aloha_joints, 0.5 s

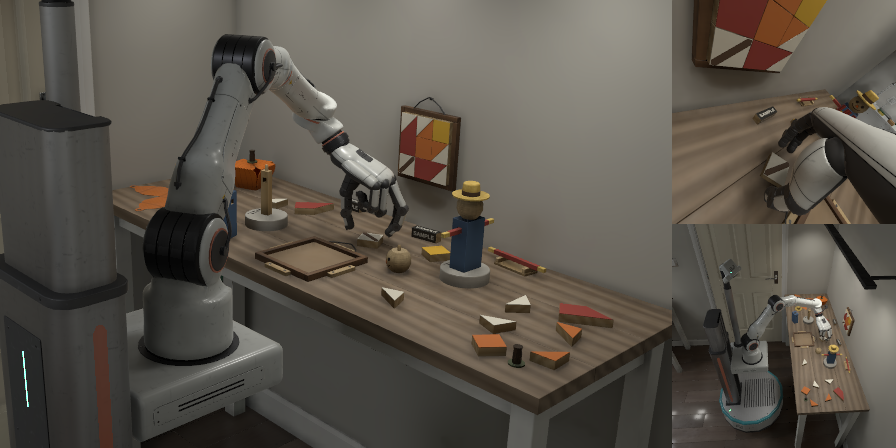R joints -27 35 82 -64 81 84, 692 173 846, 0 -1 -100, 46 -89 1, 76, tips 21 18 177, 34 115 178, 9 115 178, -14 57 94, -30 55 85. Torso joints 403. Base. Camera -748 -1155 1499, 67 67 -32, 71 -70 3
[-0.473, 0.613, 1.432, -1.114, 1.417, 1.462, 0.56, 0.021, 0.018, 0.177, 0.034, 0.115, 0.178, 0.009, 0.115, 0.178, -0.014, 0.057, 0.094, -0.030, 0.055, 0.085, 0.403, 0.000, 0.000, 0.000]

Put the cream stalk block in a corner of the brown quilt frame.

[-0.473, 0.625, 1.444, -1.112, 1.394, 1.489, 0.55, 0.021, 0.018, 0.177, 0.033, 0.115, 0.178, 0.009, 0.115, 0.178, -0.014, 0.057, 0.094, -0.030, 0.055, 0.085, 0.403, 0.000, 0.000, 0.000]
